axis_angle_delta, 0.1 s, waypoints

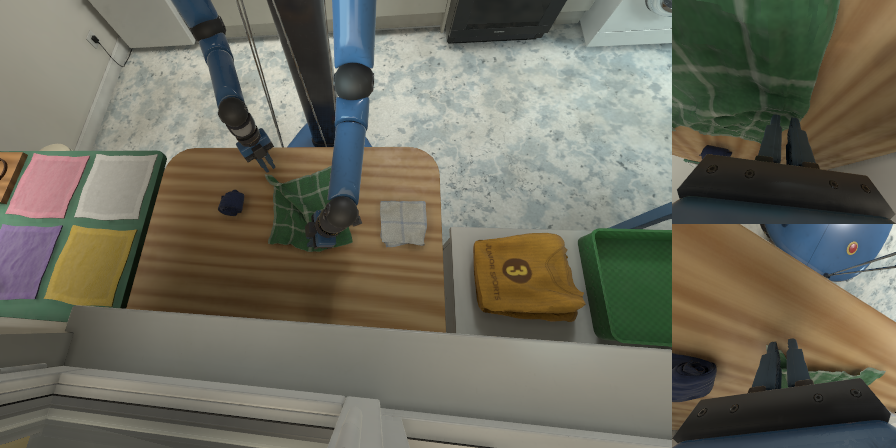R 338 -90 173, 18 13 -97, -61 79 0, 14. L 588 85 176, 9 -48 -87, 98 18 0, 13. Base. Camera 812 276 1028, -31 -14 -94, -8 99 -12

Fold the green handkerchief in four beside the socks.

right position: 1.8 0.9 1.2; rotation: -0.22 0.09 0.97 8.9; gripper: 1.8
left position: -1.8 1.1 1.1; rotation: 0.95 0.26 -0.17 1.6; gripper: 1.7
base: 0.0 0.0 0.0
